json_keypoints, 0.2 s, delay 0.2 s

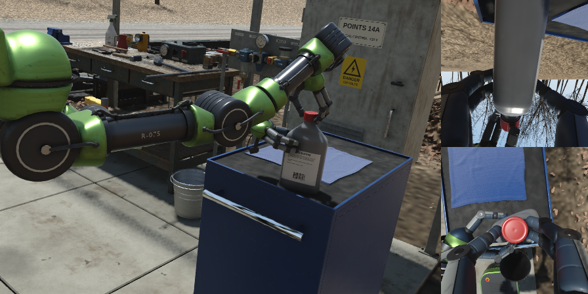R 838 -322 1134, 40 -1 -92, -3 -100 0, 36, tips 0 -27 146, 12 25 147, -12 26 147. L 835 -298 1043, 25 -95 -18, 97 26 0, 49, tips 0 33 145, 12 -34 146, -12 -34 146. Camera -267 -878 1428, 75 58 -32, 64 -76 10
{"right": {"points": [789.3, -320.4, 1243.5, 838.4, -294.0, 1133.6, 836.7, -349.5, 1133.5], "thumb": [0.0, -27.2, 146.0], "index": [11.5, 25.3, 147.1], "middle": [-11.5, 25.5, 146.8]}, "left": {"points": [804.4, -183.6, 1065.1, 868.3, -288.7, 1043.2, 801.2, -306.6, 1043.3], "thumb": [0.0, 32.9, 144.9], "index": [11.5, -33.7, 146.4], "middle": [-11.5, -33.8, 146.5]}}

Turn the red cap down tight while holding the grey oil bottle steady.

{"right": {"points": [804.1, -285.6, 1242.3, 851.2, -305.0, 1132.1, 826.9, -331.3, 1132.2], "thumb": [0.0, 1.5, 134.0], "index": [11.5, 4.2, 139.4], "middle": [-11.5, 3.6, 139.0]}, "left": {"points": [804.7, -182.8, 1065.4, 861.1, -289.8, 1043.5, 808.9, -303.8, 1043.6], "thumb": [0.0, 9.1, 138.5], "index": [11.5, -11.3, 140.6], "middle": [-11.5, -10.1, 140.7]}}
